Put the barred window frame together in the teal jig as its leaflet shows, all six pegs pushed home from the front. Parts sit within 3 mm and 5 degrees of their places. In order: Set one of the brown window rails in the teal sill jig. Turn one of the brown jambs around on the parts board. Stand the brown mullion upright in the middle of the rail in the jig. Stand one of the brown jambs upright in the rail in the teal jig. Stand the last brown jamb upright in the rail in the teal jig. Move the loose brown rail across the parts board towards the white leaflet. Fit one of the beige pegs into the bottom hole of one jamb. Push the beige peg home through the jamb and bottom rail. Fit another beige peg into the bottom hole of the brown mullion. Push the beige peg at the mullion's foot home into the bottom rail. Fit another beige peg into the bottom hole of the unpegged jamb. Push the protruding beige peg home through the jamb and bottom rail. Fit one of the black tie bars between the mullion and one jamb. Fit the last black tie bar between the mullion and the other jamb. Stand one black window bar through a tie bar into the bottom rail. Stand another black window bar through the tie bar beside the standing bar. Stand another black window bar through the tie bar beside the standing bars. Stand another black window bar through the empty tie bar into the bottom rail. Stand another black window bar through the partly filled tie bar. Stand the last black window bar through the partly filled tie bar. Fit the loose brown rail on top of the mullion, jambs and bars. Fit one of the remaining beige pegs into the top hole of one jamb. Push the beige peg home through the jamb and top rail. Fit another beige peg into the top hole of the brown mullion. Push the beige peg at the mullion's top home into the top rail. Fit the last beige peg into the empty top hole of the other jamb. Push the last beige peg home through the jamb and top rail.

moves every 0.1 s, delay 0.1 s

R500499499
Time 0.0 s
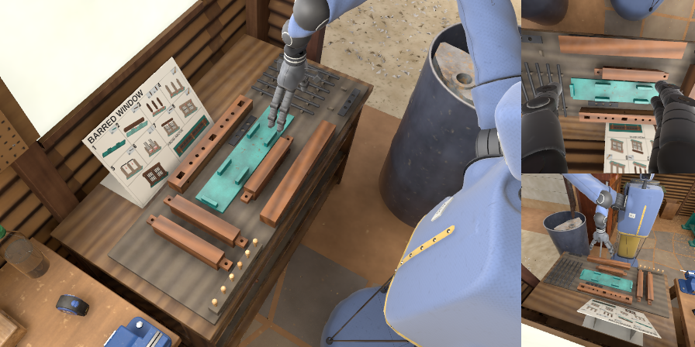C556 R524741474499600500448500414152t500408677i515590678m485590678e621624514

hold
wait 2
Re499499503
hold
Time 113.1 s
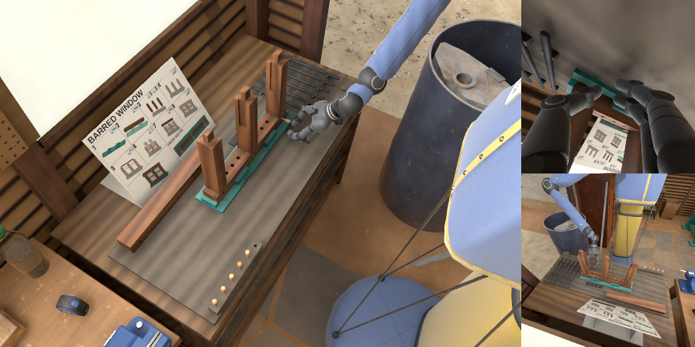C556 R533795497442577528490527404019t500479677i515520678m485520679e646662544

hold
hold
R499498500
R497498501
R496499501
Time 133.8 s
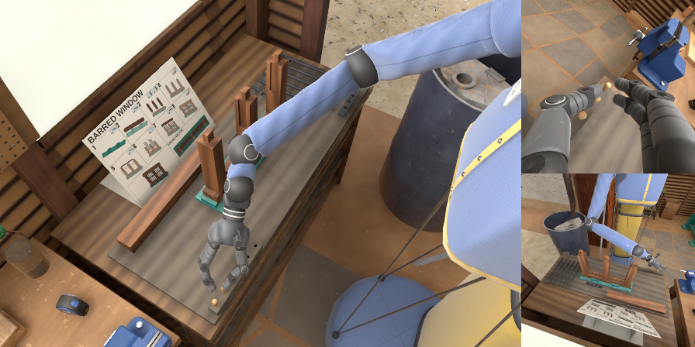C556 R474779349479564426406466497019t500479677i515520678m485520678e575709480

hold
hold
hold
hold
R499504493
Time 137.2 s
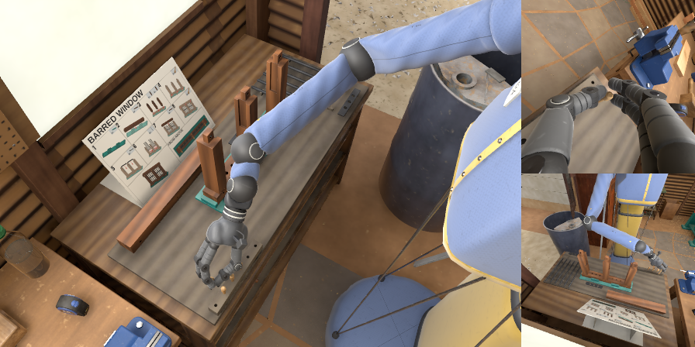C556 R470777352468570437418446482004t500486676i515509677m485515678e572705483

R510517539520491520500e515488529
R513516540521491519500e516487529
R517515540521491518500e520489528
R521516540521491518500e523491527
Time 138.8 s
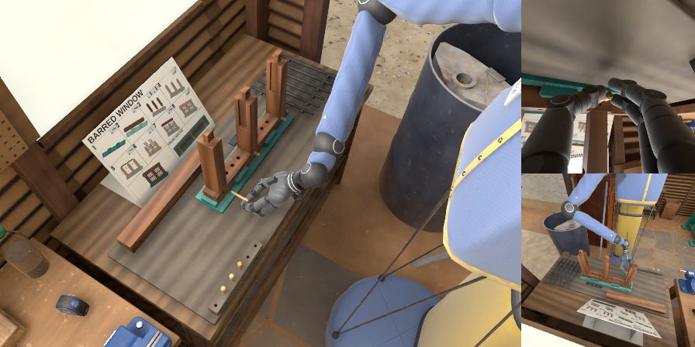C556 R493795422431572511481496402004t500486676i515509677m485515678e586683516

hold
hold
hold
R500499499
hold
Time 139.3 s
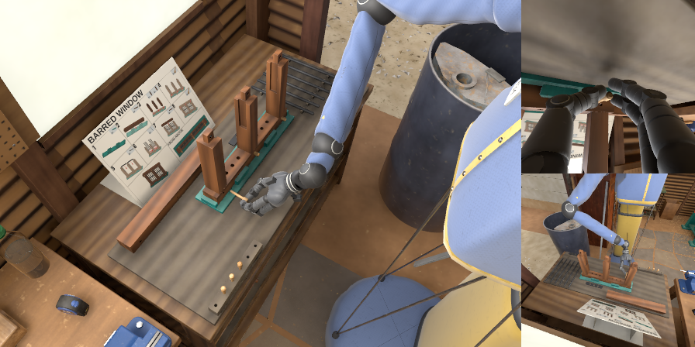C556 R493796422431572511481497402004t500486676i515509677m485515678e585683515

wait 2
R500499498
R498499498502499500500
R497499497502497500500
R497499497502497499500
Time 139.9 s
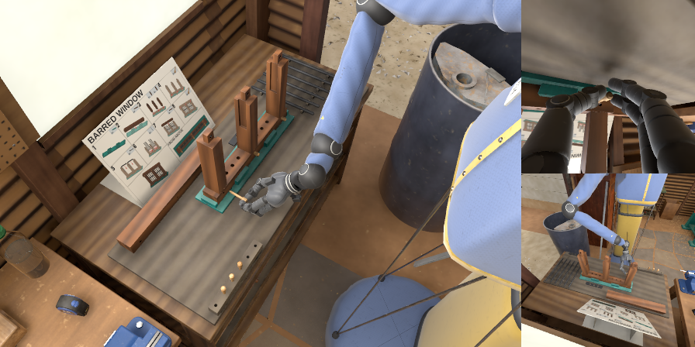C556 R492796422431572512482499402004t500486676i515509677m485515678e584683515

R497499498502498499500
R497499497502498499500
R497498497502497499500
R497498497503497500500
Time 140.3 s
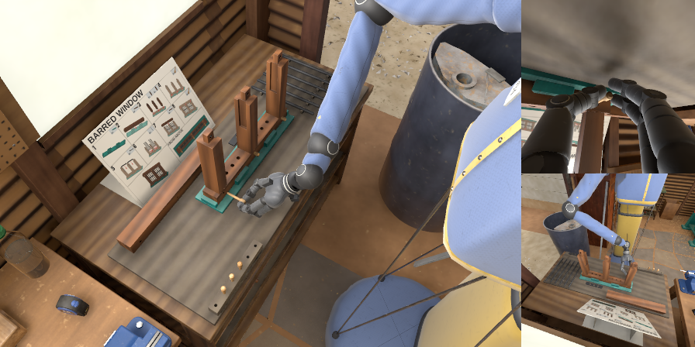C556 R490796421432573511486502401004t500486676i515509677m485515678e583683514

R496499499502498500500
R496499500
R496499502
R496499502
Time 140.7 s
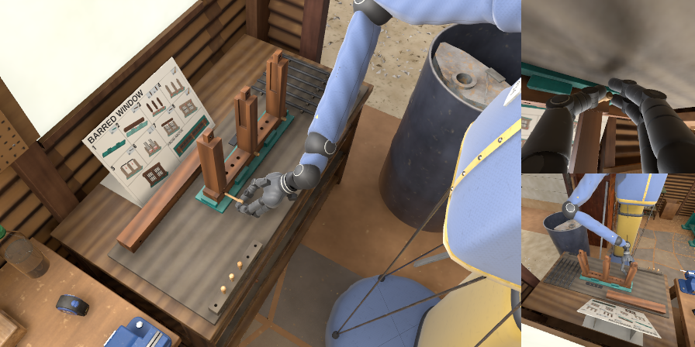C556 R489796421432572511488504401004t500486676i515509677m485515678e582682514

R497499502
R497499501
R496498501
R496498501
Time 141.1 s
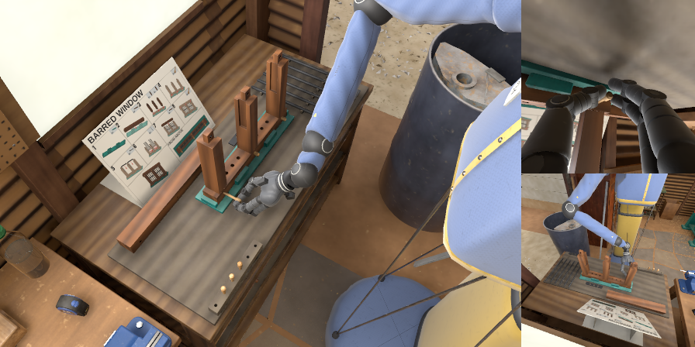C556 R487796422432573511489504401004t500486676i515509677m485515678e582682514

R497499502
R497499502
R496499501
R496499501
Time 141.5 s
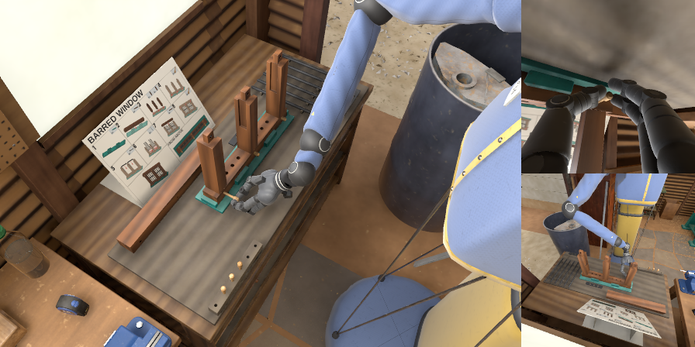C556 R485796424432572511488504401004t500486676i515509677m485515678e583682514

R496499501
R497498502
R497499502
R496499502
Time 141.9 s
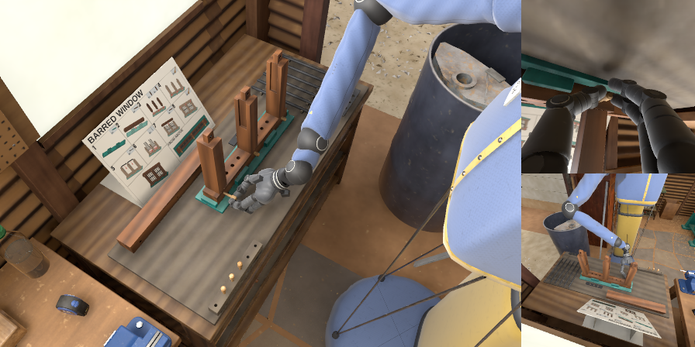C556 R483796425432572511488504401004t500486676i515509677m485515678e583682514

R496499501
R496498501
hold
R499499500
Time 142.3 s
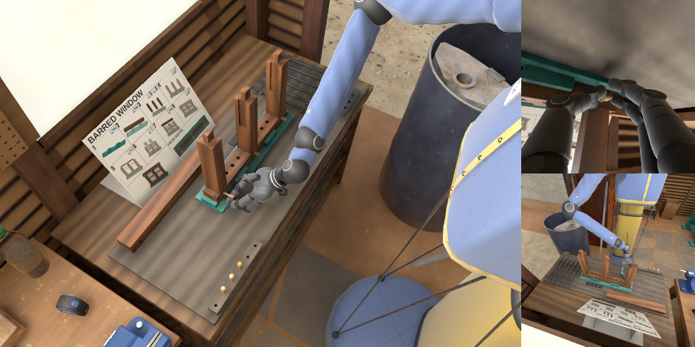C556 R481796426432572511488504401004t500486676i515509677m485515678e583682514

hold
hold
hold
Rt500501500m500497499
Rt500501500m500499500
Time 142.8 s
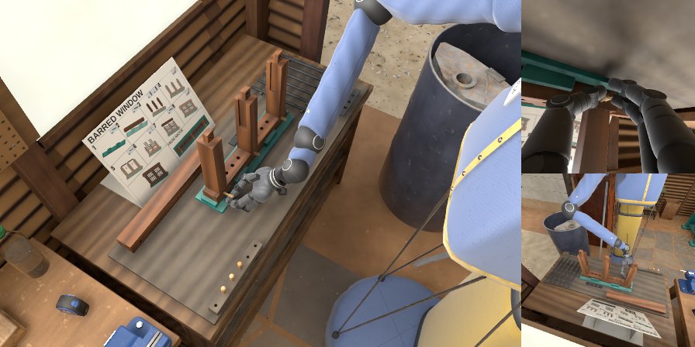C556 R481796426432572511488504401004t500486676i515509677m485515678e583682514

Rt500499500i500502500m500502500
Rt500497500i500503500m500503500
Rt500496500i500505500m500504500
Rt500494500i500508501m500505500
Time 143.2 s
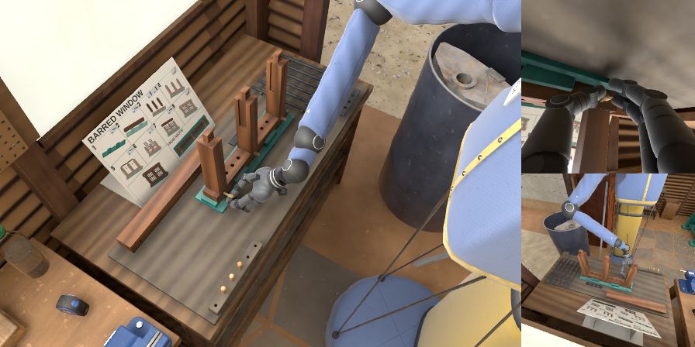C556 R481796426432572511488504401007t500484677i515510677m485517679e583682514

Rt500496500i500507501m500502500
Ri500505501
Ri500503500
hold
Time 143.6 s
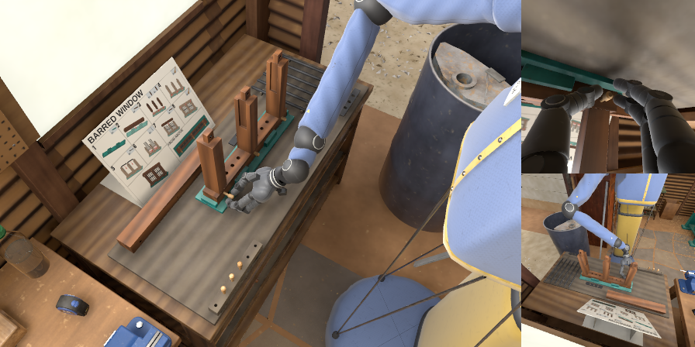C556 R481796426432572511488504401018t500479677i515518678m485520679e583682514

R504498497
R510498493e499499500
R512498488e497500498
R508496483
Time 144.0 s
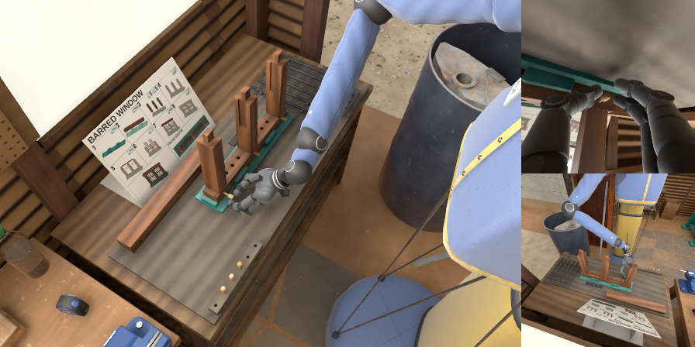C556 R484795424432572511488504401019t500479677i515520678m485520679e583682514

R502495482
R497494484
R497496489
R499498495
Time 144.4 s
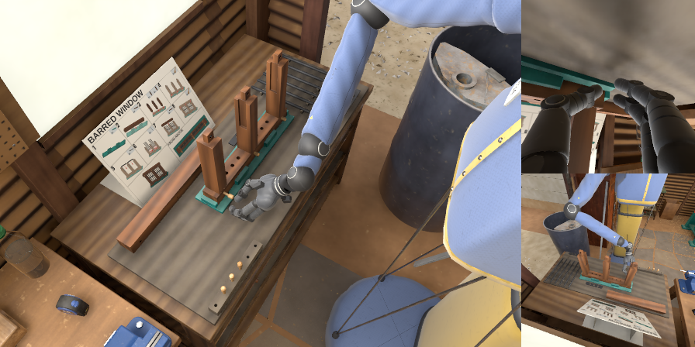C556 R484794417432572511488504401019t500479677i515520678m485520679e580684512

hold
hold
hold
R499499500
R497499501
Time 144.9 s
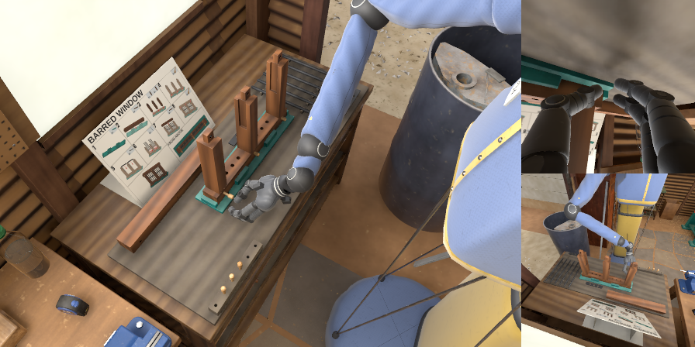C556 R484794417432572511488504401019t500479677i515520678m485520679e580684511

R496499501
R496499502
R497499502
R497499502
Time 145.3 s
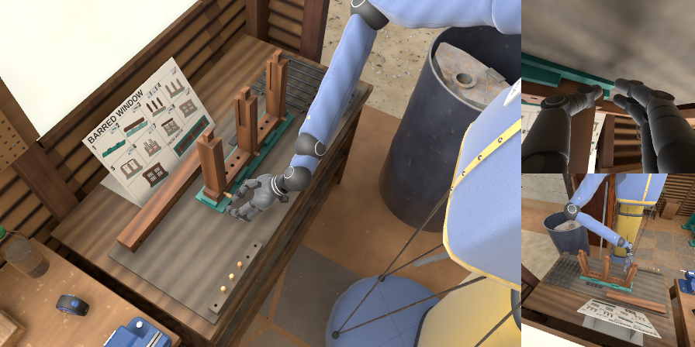C556 R482794418432572511488504401019t500479677i515520678m485520679e580684511

R497499501
R496499501
R496499501
R497499501
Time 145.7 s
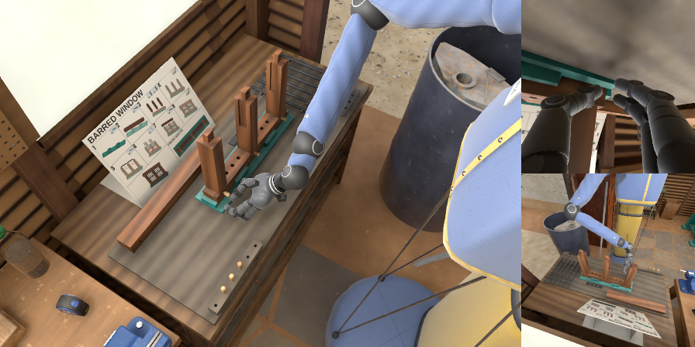C556 R480794419432572511488504401019t500479677i515520678m485520679e580684511

R498498501
R498498501
R498499500
R501499499t500499500
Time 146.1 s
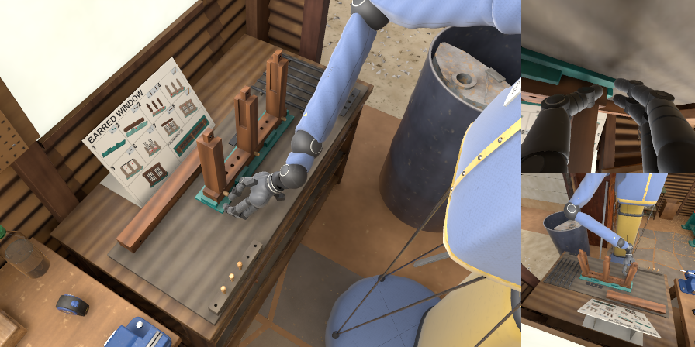C556 R479794420432573511488504401018t500480676i515520678m485520679e580684511

hold
hold
hold
hold
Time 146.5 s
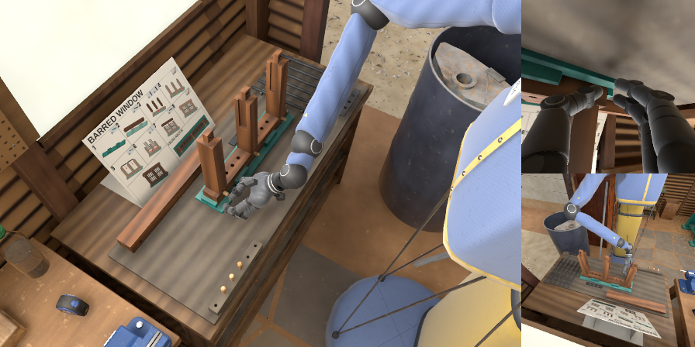C556 R479794420432573511488504401018t500479676i515520678m485520679e581684511

hold
R501499498
R502499497t500499500
R507499494
R512498492
